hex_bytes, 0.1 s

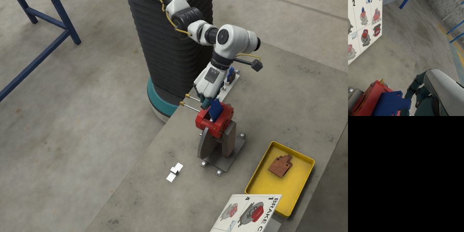R 8 877 577, -10 100 3, -62 -4 -79, 6, tips 17 32 107, 19 61 109, 6 45 63, -10 43 56, -22 42 51. Base. Camera 1950, -11 85 52, 99 13 0

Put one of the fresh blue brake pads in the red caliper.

8217FF7F7800800800FFF800800800800800800800800800800800800800800800800800800
